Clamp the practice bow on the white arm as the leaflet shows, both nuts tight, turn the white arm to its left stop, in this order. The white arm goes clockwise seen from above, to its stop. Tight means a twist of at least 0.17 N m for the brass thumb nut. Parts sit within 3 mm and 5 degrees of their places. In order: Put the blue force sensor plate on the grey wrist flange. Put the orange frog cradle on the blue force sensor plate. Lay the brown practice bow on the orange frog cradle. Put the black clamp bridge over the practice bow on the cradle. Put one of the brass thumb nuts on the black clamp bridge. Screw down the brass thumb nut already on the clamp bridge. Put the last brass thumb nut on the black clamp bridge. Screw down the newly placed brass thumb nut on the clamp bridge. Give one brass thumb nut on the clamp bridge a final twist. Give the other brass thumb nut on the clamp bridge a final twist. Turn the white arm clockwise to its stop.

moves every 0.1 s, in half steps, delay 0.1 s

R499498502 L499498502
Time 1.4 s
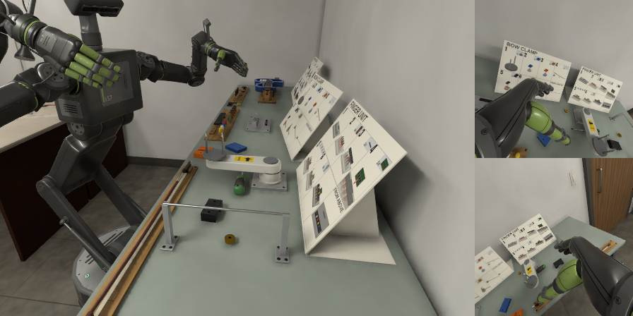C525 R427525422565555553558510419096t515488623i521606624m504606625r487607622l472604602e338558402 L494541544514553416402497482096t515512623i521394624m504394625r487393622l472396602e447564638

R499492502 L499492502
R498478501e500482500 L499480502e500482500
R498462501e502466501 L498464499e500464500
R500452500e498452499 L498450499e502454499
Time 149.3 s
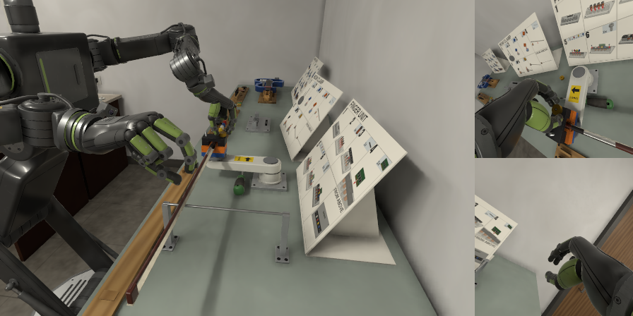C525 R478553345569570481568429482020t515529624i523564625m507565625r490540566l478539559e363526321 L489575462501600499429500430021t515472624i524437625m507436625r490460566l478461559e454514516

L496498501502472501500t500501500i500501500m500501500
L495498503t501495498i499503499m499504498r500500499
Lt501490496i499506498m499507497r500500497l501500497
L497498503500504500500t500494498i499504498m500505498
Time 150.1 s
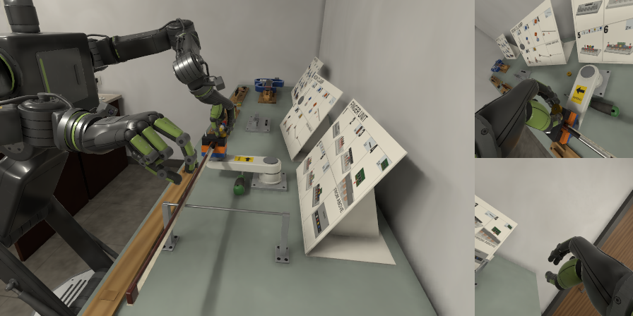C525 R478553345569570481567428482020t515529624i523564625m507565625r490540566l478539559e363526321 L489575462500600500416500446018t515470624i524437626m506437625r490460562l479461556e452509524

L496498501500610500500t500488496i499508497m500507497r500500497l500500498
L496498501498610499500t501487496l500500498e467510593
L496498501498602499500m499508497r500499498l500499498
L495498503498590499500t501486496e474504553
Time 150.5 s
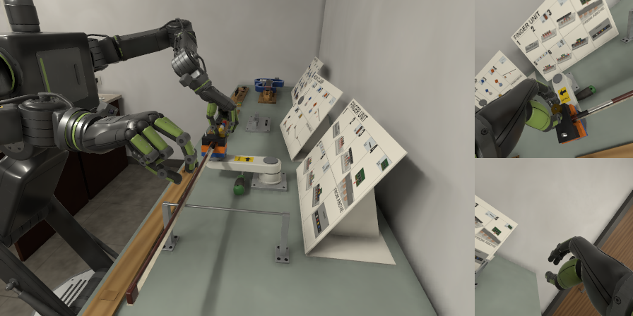C525 R478553345569570481568429482020t515529624i523564625m507565625r490540566l478539559e363526321 L489576462500600500403500524017t515469624i524438625m507437625r490460559l479460553e446511543

L497498503498582499500i498508498r500499498l500499499
L497498503498576499500r499499499l500499499
L499498504499570502500
L499498504500568500500
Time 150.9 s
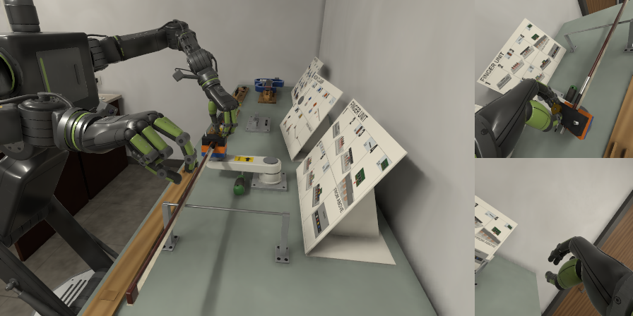C525 R478553345569570481567428482020t515529624i523564625m507565625r490540566l478539559e363526321 L489576462500600500434500575017t515469624i524438625m506437625r490459557l478459551e443513549

L501498502498572499500t501487496r500498499e508556502
L501498502498574499500e515578490
Re502502499 L499498504500580500500e520584474
L499500504500592500500
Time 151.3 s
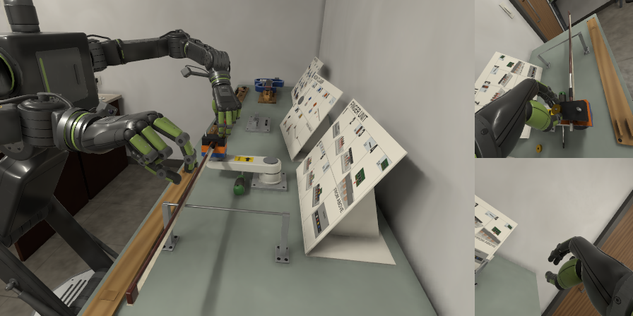C525 R478553345569570481567428482020t515529624i523564625m507565625r490540566l478539559e363526321 L489575462500600500483500598017t515470624i523438625m506438625r490457556l478459551e446527547

L499500504500602500500t500487496i499507497m500506497
L499500504500608500500t499489497i499506498
L499500504500610500500t499491497i499505498m500504498
L499498504501612498500t500497500i500502500m500502500
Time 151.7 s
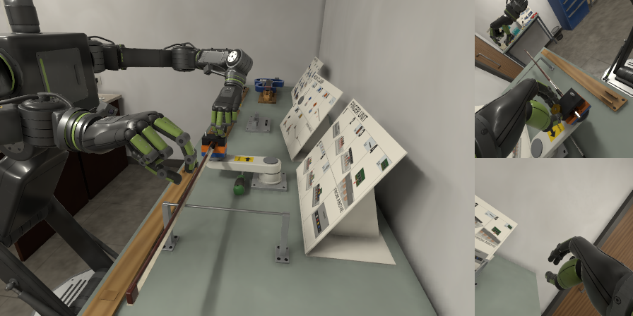C525 R478553345569570481568428482020t515529624i523564625m507565625r490540566l478539559e363526321 L489575463500600499555501583017t515470624i524438625m506437625r490457556l478459551e453532529

L499498504501600498500t501501500i500499500m500499500
L498496501502530499500t501503500i500497500m500497500e507486460
L497496503504454499500t500503500i500496500m500496500
L498498508502420499500
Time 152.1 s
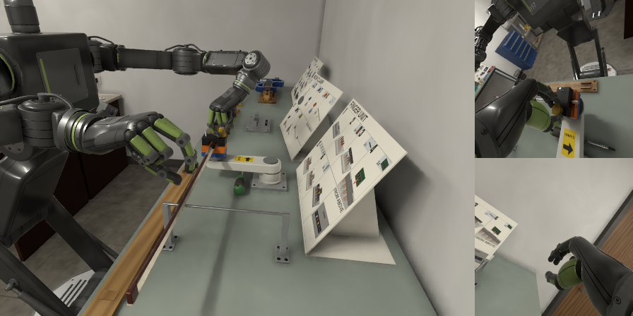C525 R478554345569570481568429482020t515529624i523564625m507565625r490540566l478539559e363526321 L489575462500600499584500554023t516473624i524436625m506435625r490457556l478459551e454531522

L498500506500412500500t499495500i500504500m501504500r500503510l501502508
L498500501500412500500i500505500e474500582
L498500499500418500500m501500500
L500500500499448498500t501497499i500501499m500502498
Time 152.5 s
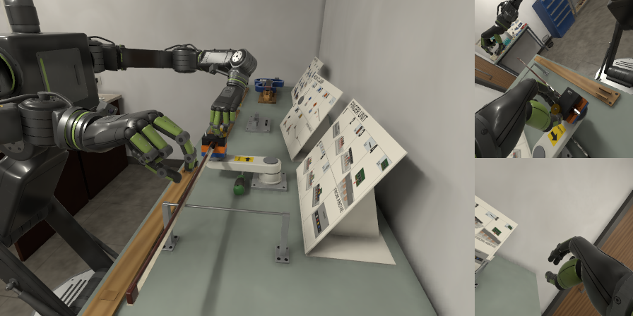C525 R478553346569570481567428482020t515529624i523564625m507565625r490540566l478539559e363526321 L489575463499600500537500593020t514471624i524437626m507435626r490460565l479461558e449531539

Lt502490497i499503498m499505497r500499498l500500499
L499498502t502489497i499504498m499506498r500500497l500500497
L499498502500500500500r500500497
L499498502500506500500i499505499r500500497l501500497
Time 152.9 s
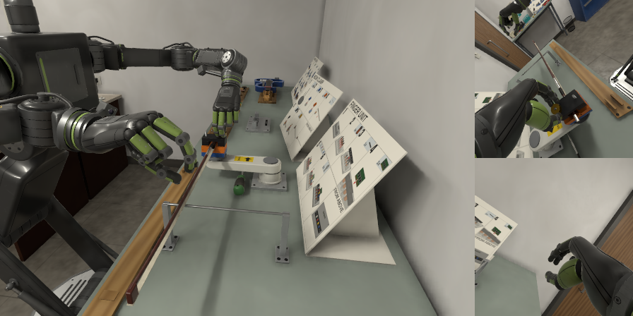C525 R478553345569570481568428482020t515529624i523564625m507565625r490540566l478539559e363526321 L489575463500600500522500598018t515469624i524437625m506436625r490460563l479461557e448532542

L500498500500536500500t501489497i499506499r500500497
L500498500500568500500t501487496i499507498m500506498r500500497l501499498
L500498500500584500500t501486496i499508498m500506498r500500497l500500498e529496415
L499498502500588500500t500489497i499507498m500505498
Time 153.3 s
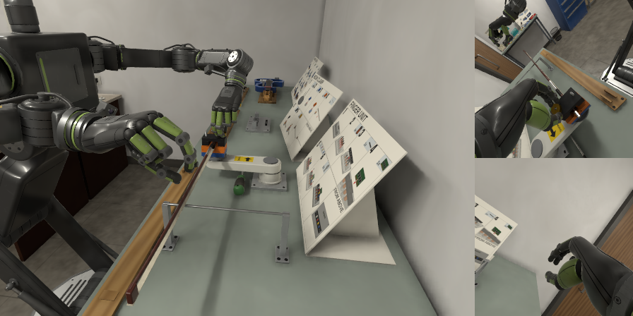C525 R478553345569570481567428482020t515529624i523564625m507565625r490540566l478539559e363526321 L489575463500600500553500585017t516469624i524437625m506437625r490460560l479460554e453532530

L498496501500588500500t500496499i499502499m500501499r500500501l500500501
L498496501500576500500t499502500i500499500m500498500
L497496503501512498500t499504500i500497500m500496500
L497496503502442499500i500497500e491500562
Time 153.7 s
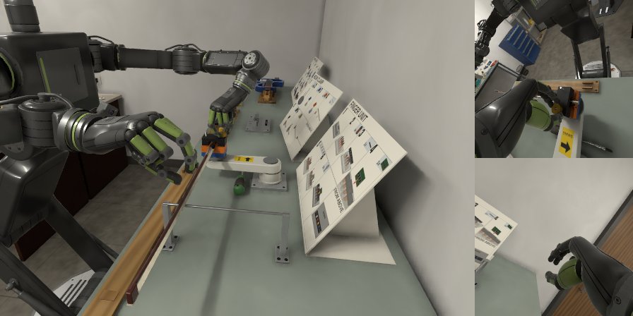C525 R478553345569570481568429482020t515529624i523564625m507565625r490540566l478539559e363526321 L490575462500600499590500545020t517470624i524436625m506436625r490460560l479460555e455531517

L496496507502408501500
L496496505500402500500i500498500r500500502l500500501
L498496501498402499500t499501500l500501502e470496591
L498496499498408499500r500499503l500501504
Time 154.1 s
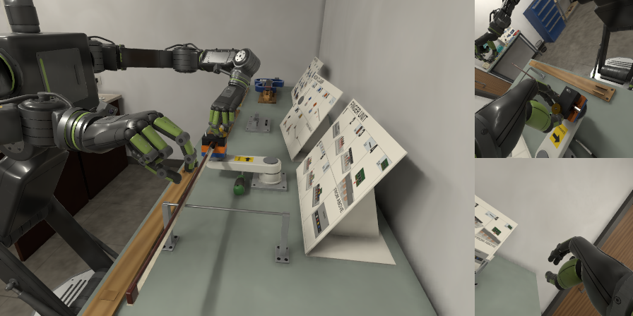C525 R478553346569570481567428482020t515529624i523564625m507565625r490540566l478539559e363526321 L489575463500600501543499590025t516473624i524433625m506433625r490460562l479460555e450531538

L496496499498442501500r500500502l501501502
Lr500500502l500500502
L498500501498496499500m501499501r500500502
Ll500500501
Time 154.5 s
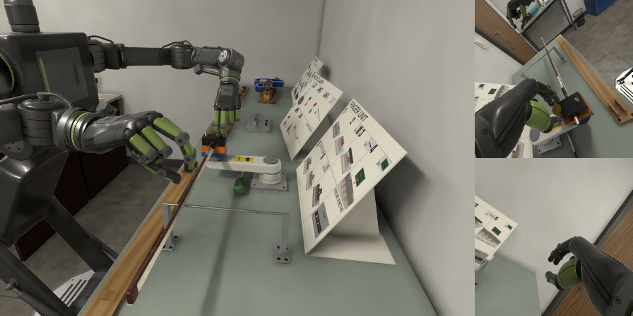C525 R478553345569570481567428482020t515529624i523564625m507565625r490540566l478539559e363526321 L489575462500600500510500600026t516473624i524432625m506433625r490460564l479461558e447530544

Lt499501500i499500500
L498498501500494500500
L499498502500464500500
L499498504501432498500
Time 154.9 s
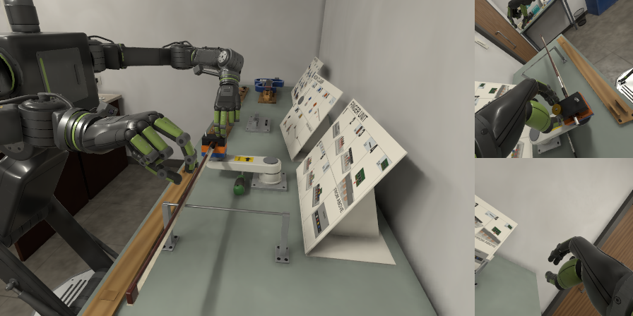C525 R478553345569570481568428482020t515529624i523564625m507565625r490540566l478539559e363526321 L489575462500600500504500600027t515474624i523432625m507432626r490459566l479461559e446530546

L497496503501420498500e479468536
L496496501498420499500
L496496499498422501500
L496498499499422502500
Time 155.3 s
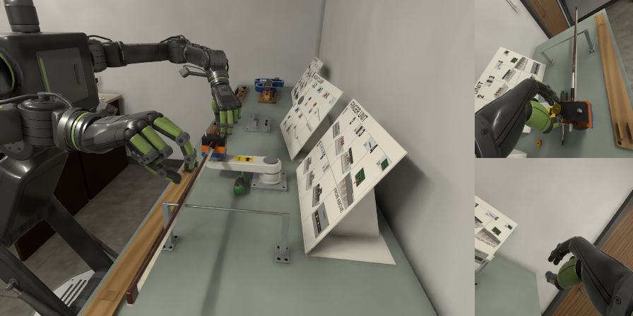C525 R478553345569570481567428482020t515529624i523564625m507565625r490540566l478539559e363526321 L489575462500600500448500585027t515474624i523432625m507432626r490459566l479461559e443524551

L498498499500420500500
L498498499500414500500
L498498499500404500500
L500498500500398500500
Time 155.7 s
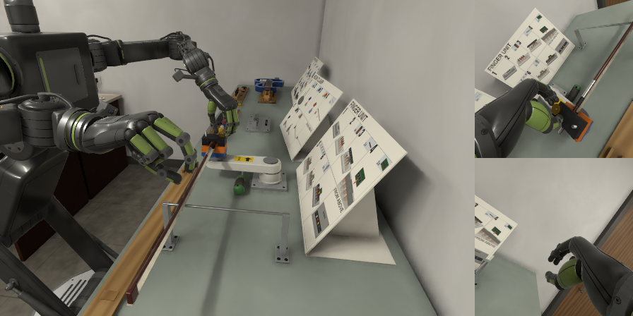C525 R478553345569570481567428482020t515529624i523564625m507565625r490540566l478539559e363526321 L489575462500600500408500539027t515474624i523432625m507432626r490459566l479461559e447522545

L500498500500398500500
L500498500502398501500e533492407
L499500502501396502500i500501500m500502500
L499500502501398502500t500496501i500505500m500506500e521486406
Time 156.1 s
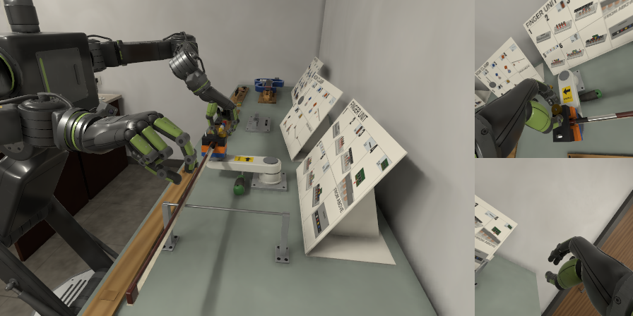C525 R478553345569570481568428482020t515529624i523564625m507565625r490540566l478539559e363526321 L489575462501600499407500464027t515474624i523432625m507432626r490459566l479461559e453521527

L499502504501400502500e511456403
L499498504502424501500t500496500i500505500m500501499e503452424
L497498503502464501500t500497500i500505500e499472460
Lt500499499i500505500
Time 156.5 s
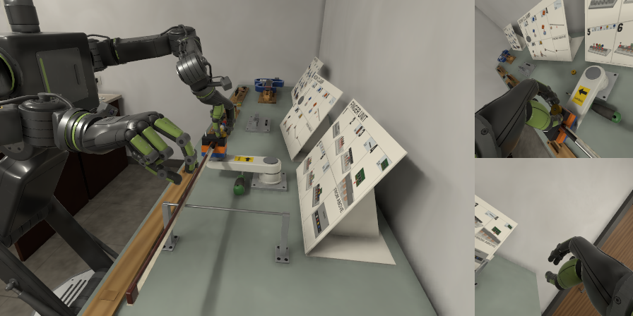C525 R478553345569570481568429482020t515529624i523564625m507565625r490540566l478539559e363526321 L490576462500600500444500417020t515471625i523437626m507435626r490459566l479461559e454514513

Lt501492498i500503499m499505499
Lt502483494i499506497m499509497r500500498l500499498
L498498501t502476492i498509496m499511496r500500497l501500497
Li498510496l501499497
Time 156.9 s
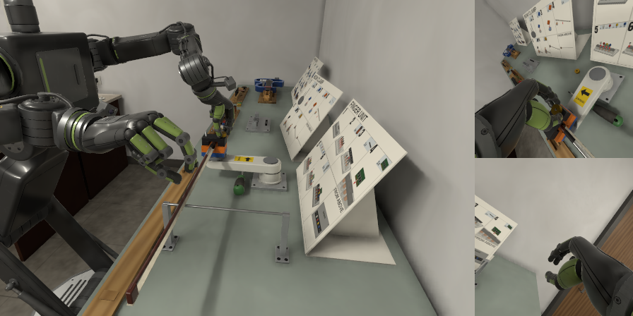C525 R478553345569570481567428482020t515529624i523564625m507565625r490540566l478539559e363526321 L490576462500600500445500416016t516469624i524439625m506437625r490459564l479461558e454513512

L498498501498522499500t501479493r500500497l501499498
L497498503498556499500r500500497l500500498e493484538
L495498503500576500500l500500498
L495498503500582500500r500500497l500500498
